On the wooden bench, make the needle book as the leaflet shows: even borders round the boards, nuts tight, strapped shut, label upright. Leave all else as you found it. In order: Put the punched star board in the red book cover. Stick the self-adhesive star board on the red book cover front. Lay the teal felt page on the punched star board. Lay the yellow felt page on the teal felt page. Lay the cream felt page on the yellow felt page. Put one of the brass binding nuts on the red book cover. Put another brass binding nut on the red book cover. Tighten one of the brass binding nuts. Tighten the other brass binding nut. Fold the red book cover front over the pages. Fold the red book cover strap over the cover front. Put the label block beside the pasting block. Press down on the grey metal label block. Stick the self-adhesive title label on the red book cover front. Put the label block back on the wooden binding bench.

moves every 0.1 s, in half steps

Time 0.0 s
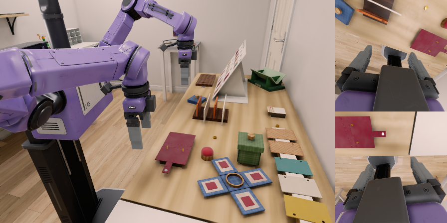C529 R478583373500600500486500401094e419521314 L516573460500600500486500401094e461501522

hold
B500500504
B500500514
B500500529
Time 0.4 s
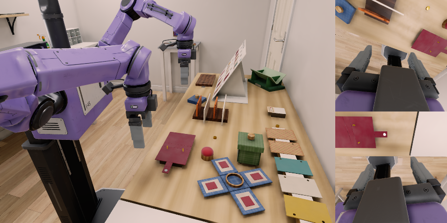C529 R479583375500600500488500401094e421521314 L515573463500600500488500401094e460501523

R501500504 L499500504 B500500543
B500500555
B500500564
B500500571
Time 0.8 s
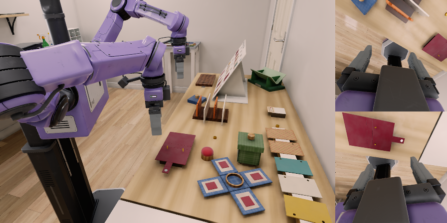C529 R489583391500600500505500400094e440520320 L509573484500600500506500400094e446501532

B500500574
B500500575
B500500572
B500500567
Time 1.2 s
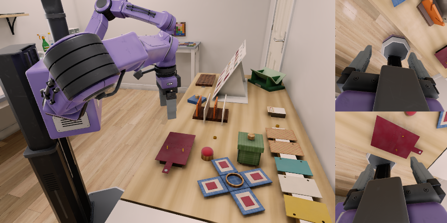C529 R497583413500600500527500404094e465520333 L496573508500600500527500404094e424501541

B500500559
B500500549
B500500536
B500500522
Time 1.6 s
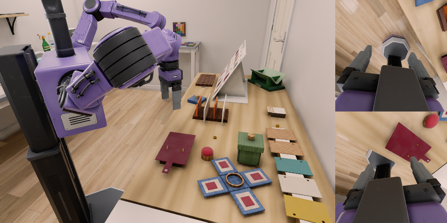C529 R499583427500600500540500408094e480520345 L486573522500600500540500408094e408501544

B501500509
R501500496 L503500496 B509500501
B521500499
B536500499
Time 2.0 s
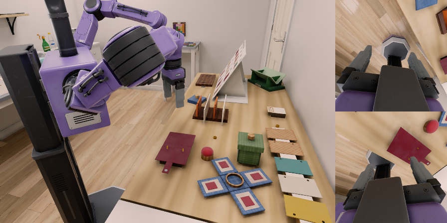C529 R504583430501600500541500409094e485521348 L490572524501600500541500409094e410501546

B547500499
B556500499
B560500500
B561500500
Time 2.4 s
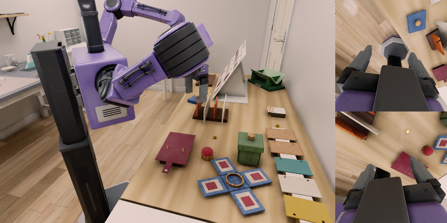C529 R527583440500600500540500409094e506521357 L513573534500600500541500409094e431501555

B558500500
B551500500
B541500500
B529500499
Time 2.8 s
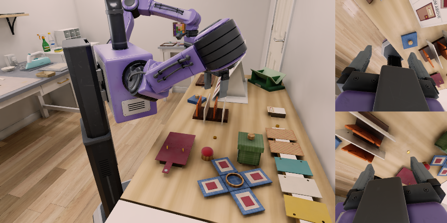C529 R546583448500600500540500409094e526521366 L533574543500600500540500409094e452501564

B514500499
B503500497
B499500491
B499500481
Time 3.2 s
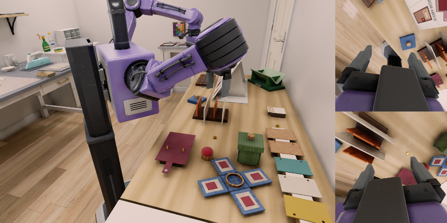C529 R547583448500600500539500408094e528521366 L535573542500600500539500408094e456501565

L502500500 B500500471
R504502499 L504502499 B500500462
B500500455
B500500447
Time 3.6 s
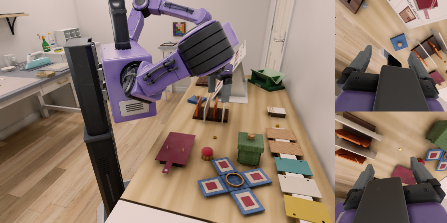C529 R545583434500600500527500404094e518521357 L545573530500600500528500404094e467501563

R496498498 L498498498 B500500441
B500500434
L502500498 B500500429
B500500425
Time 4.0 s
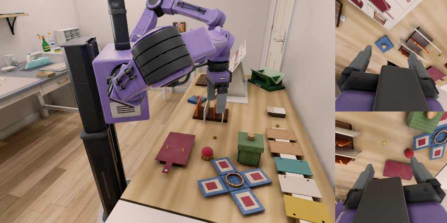C529 R538583414500600500508500400094e496521345 L557573507500600500508500400094e487501556

B500500422
B500500419
B500500418
B500500417
